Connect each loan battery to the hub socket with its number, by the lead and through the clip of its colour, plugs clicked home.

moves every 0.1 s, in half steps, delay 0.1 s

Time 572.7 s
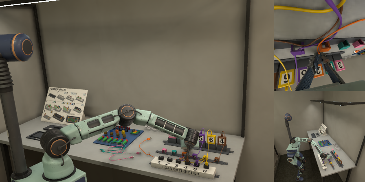C515 R561689624503562578400501503010e477613570

R444500528500486500500
R442500527500492500500
R444498525499494502500e466476539
R441500525
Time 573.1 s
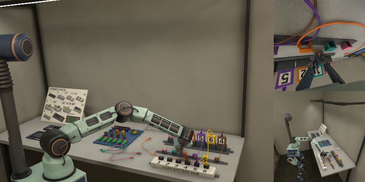C515 R549689630497562578400501495010e471607578

R442500524500496500500
R442500524500494500500
R446500525
R466502515
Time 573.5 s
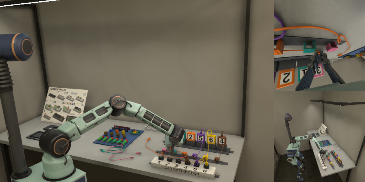C515 R536689635494562578400501492010e463602585

hold
hold
hold
R500500500
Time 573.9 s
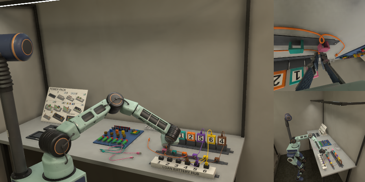C515 R533689636493562578400501491010e462601585

hold
hold
hold
hold
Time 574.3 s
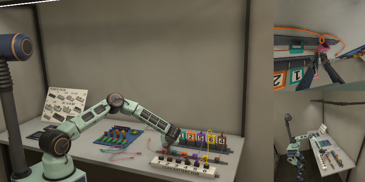C515 R533689636494562578400501491010e462601585

hold
hold
hold
hold
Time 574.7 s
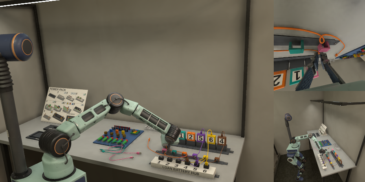C515 R533689636494562578400501491010e462601585

hold
hold
hold
hold
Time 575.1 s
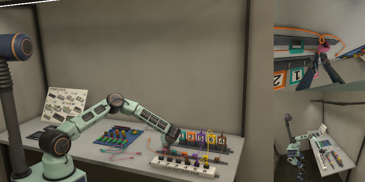C515 R533689636494562578400501491010e462601585

hold
hold
hold
hold
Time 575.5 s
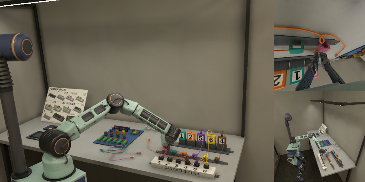C515 R533689636494562578400501491010e462601585

hold
hold
hold
hold
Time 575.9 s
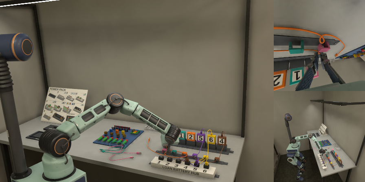C515 R533689636494562578400501491010e462601585

hold
hold
hold
hold
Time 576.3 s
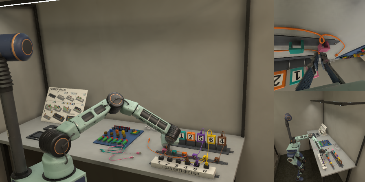C515 R533689636494562578400501491010e462601585

hold
hold
hold
hold
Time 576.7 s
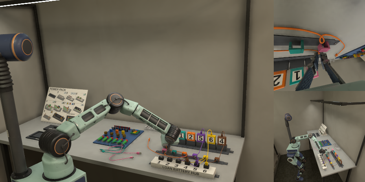C515 R533689636494562578400501491010e462601585

hold
hold
hold
hold
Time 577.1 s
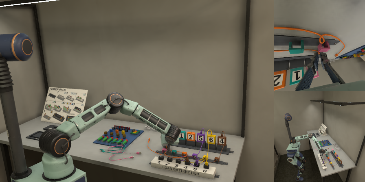C515 R533689636494562578400501491010e462601585

hold
hold
hold
hold
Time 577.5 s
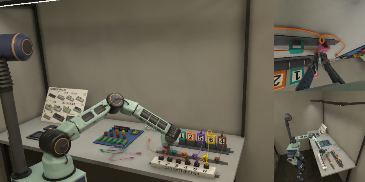C515 R533689636494562578400501491010e462601585

hold
hold
hold
hold
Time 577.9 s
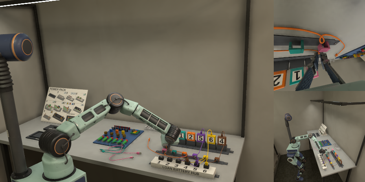C515 R533689636494562578400501491010e462601585

hold
hold
hold
hold
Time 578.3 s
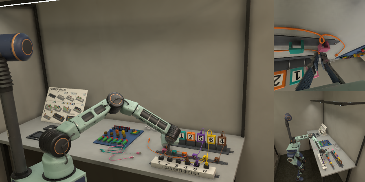C515 R533689636494562578400501491010e462601585

hold
hold
hold
hold
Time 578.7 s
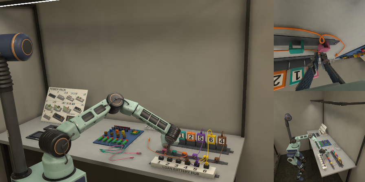C515 R533689636494562578400501491010e462601585

hold
hold
hold
hold
